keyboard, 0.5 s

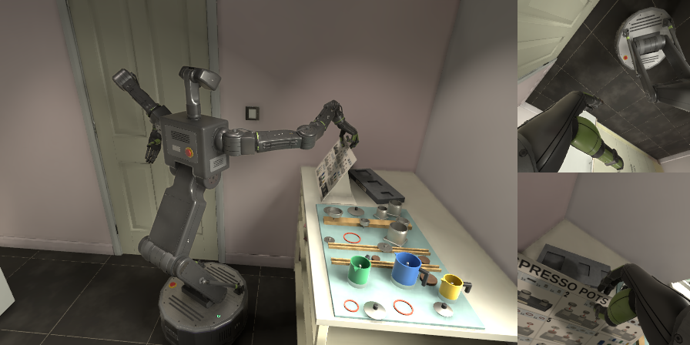R 479 534 1512, 0 100 1, 98 0 -22, 23, tips 15 29 124, 23 66 125, 6 67 125, -10 40 66, -22 39 60. L -591 623 1563, -21 30 -93, 8 -94 -32, 96, tips 15 12 123, 21 -106 124, 4 -106 125, -13 -107 122, -28 -104 102. Base. Camera 785, 1 42 91, 100 -2 0

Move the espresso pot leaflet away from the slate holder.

R> f8 x8 thumb 0 4 0 index 0 -6 0 middle 0 5 0 ring 1 0 0
